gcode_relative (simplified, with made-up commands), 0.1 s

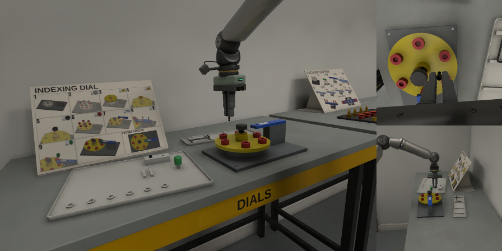R 163 -553 142, 0 0 -100, 2 -100 0, 9. Camera 587 10 260, -42 -88 -22, -89 44 -6

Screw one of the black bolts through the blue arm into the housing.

G91 G1 X-25.0 Y5.6 Z0.6 A-0.1 B-0.1 C6.9 S0.2
